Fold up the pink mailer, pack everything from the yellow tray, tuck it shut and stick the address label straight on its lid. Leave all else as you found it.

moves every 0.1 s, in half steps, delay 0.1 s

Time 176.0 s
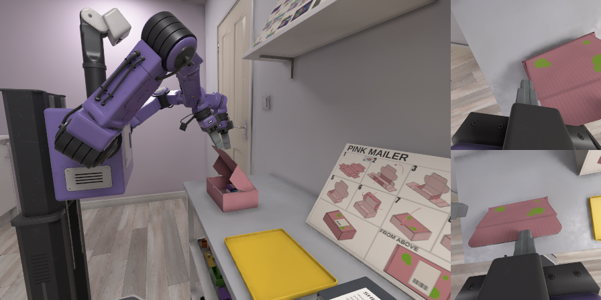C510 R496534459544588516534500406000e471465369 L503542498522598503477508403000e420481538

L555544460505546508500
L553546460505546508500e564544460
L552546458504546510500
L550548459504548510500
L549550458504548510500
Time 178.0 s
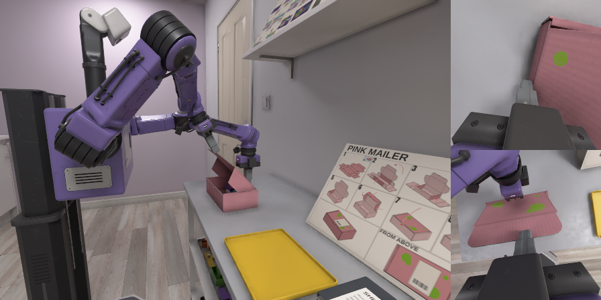C510 R491539457544588516534500406000e471464368 L525578475501600500406501465000e450509511

R484570493497500507500
R493568497495500510500e525524517
R500562500495500515500
R504554500495500518500
R508548502492500524500
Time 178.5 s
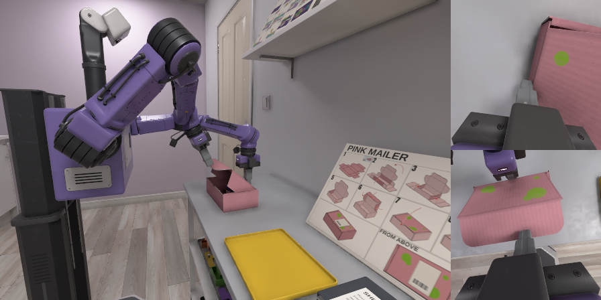C510 R486551455540590515535500406000e474467372 L525578475501600500406501465000e450509511

R514542503489500531500
R519538507486500537500
R524536508483500541500e541558519
R524532508483500544500e537558524
R523528507483500544500e532558529
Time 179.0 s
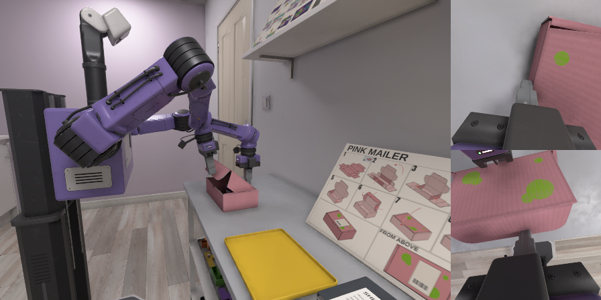C510 R488561456517598506535500406000e481476374 L525578475501600500406501465000e450509511

R516530507491500541500e529556520
R507540503501502539500e529560498
R500548500508502528500e526554489
R499552498505500508500e516536495
R500548500499500491500
